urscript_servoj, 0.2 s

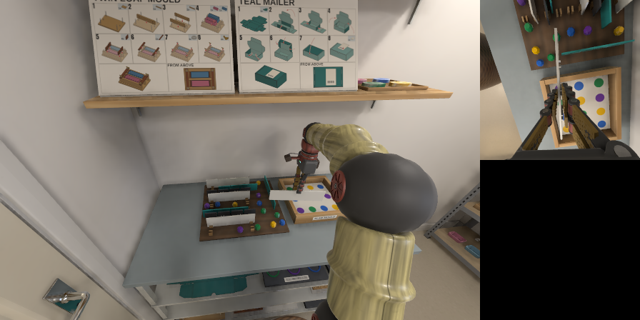R joints 30 6 16 87 1 72 79, 509 -272 168, 0 2 -100, 94 -33 -1, 8. Torso joints 36. Base. Camera 60 161 707, 79 -26 -56, -31 -95 0
servoj([0.5298, 0.1059, 0.2736, 1.5180, 0.0219, 1.2515, 1.3738])
rq_move(239)
set_torso([0.036])
set_base([0.000, 0.000, 0.0000])

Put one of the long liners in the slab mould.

servoj([0.6279, 0.1429, 0.2686, 1.4795, 0.0039, 1.2560, 1.3076])
rq_move(255)
set_base([0.000, 0.000, -0.0001])
